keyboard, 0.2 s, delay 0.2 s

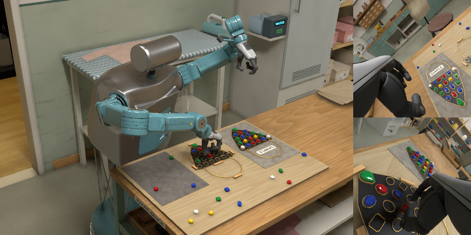R 157 993 1569, 0 100 0, 81 0 59, 11, tips 18 28 107, 18 63 108, 7 44 64. L 315 726 1816, 0 100 -1, -65 1 76, 21, tips 16 -22 107, 17 -72 108, 6 -44 74. Base. Camera 1842, 0 46 89, 100 -1 0

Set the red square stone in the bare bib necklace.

R> a2 f14 s1 x1 index 0 -1 0 middle -1 1 2
